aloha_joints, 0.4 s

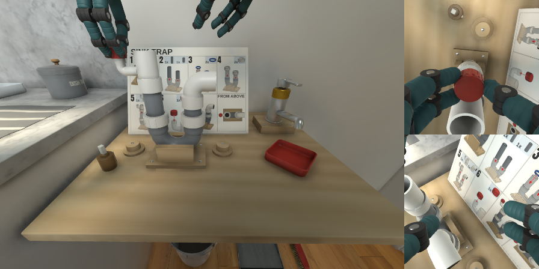R joints 81 49 -46 96 -97 65 -85, 564 -14 304, 38 60 -70, 84 -54 0, 62, tips 0 -40 145, 12 38 146, -12 39 146. L joints 100 54 -70 84 -80 97 55, 515 165 261, -1 0 -100, 100 4 -1, 19, tips 0 18 145, 12 -18 147, -12 -18 146. Torso joints 479. Base. Head 1 31. Camera 198 1 257, 86 1 -51, 1 -100 0
[1.738, 0.938, -1.224, 1.470, -1.400, 1.700, 0.962, 0.15, 0.000, 0.018, 0.145, 0.012, -0.018, 0.147, -0.012, -0.018, 0.146, 1.418, 0.849, -0.800, 1.684, -1.700, 1.136, -1.487, 0.49, 0.000, -0.040, 0.145, 0.012, 0.038, 0.146, -0.012, 0.039, 0.146, 0.479, 0.000, 0.000, 0.000, 0.009, 0.535]

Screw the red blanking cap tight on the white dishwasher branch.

[1.705, 0.930, -1.171, 1.470, -1.429, 1.730, 0.013, 0.03, 0.000, 0.001, 0.138, 0.012, -0.004, 0.142, -0.012, -0.007, 0.142, 1.418, 0.848, -0.801, 1.682, -1.700, 1.135, -1.488, 0.50, 0.000, -0.040, 0.145, 0.012, 0.039, 0.146, -0.012, 0.039, 0.146, 0.479, 0.000, 0.000, 0.000, 0.008, 0.535]
